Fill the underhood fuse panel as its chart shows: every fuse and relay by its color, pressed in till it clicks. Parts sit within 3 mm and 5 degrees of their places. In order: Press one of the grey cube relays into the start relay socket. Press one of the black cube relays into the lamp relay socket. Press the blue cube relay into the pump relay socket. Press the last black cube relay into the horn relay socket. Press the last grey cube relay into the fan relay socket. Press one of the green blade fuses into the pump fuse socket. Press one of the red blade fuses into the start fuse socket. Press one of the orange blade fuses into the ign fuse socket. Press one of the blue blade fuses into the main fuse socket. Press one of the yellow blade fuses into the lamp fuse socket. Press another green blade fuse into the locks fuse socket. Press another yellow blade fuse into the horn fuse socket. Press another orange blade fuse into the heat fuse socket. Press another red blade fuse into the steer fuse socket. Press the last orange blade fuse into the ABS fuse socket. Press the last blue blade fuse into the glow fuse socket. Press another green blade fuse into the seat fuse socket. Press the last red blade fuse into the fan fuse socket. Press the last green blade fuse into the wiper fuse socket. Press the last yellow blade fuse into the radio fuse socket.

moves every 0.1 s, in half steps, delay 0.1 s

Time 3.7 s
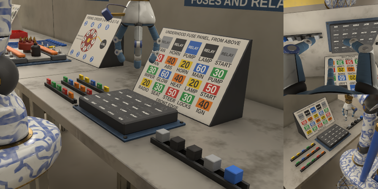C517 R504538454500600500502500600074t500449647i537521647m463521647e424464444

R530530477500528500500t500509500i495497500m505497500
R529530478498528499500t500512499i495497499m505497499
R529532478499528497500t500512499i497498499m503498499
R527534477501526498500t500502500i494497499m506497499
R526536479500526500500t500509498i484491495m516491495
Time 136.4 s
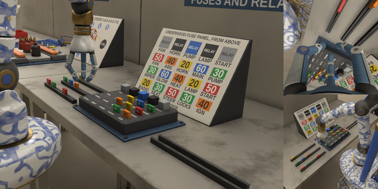C517 R447566525499600498581502559031t500476646i520512646m480512646e422465459

R429508563
R432514558503498499500
R448524545
R466532530504500501500
R484528516
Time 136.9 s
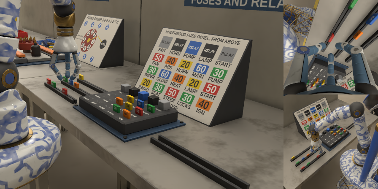C517 R434572537500600499580501560031t500476646i520512646m480512646e422467468

R495520504503498499500
R500512500
hold
hold
R501500498
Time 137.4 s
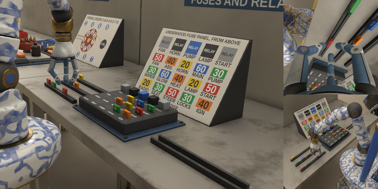C517 R433575537500600500580500560031t500476646i520512646m480512646e423468470

hold
hold
hold
R500510500
R500522500
R500532500
